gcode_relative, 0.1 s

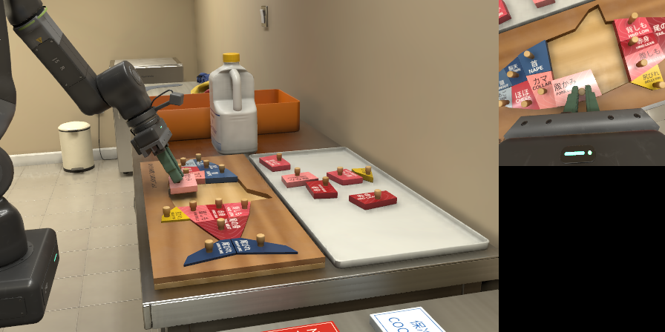R 437 81 57, 44 -10 -89, -22 -98 0, 13. Base. Camera 372 -1033 417, 19 94 -30, 98 -20 -2

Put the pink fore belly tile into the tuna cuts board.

G91 G1 X-0.4 Y0.0 Z-2.2 A0.0 B0.0 C0.0 S0.4
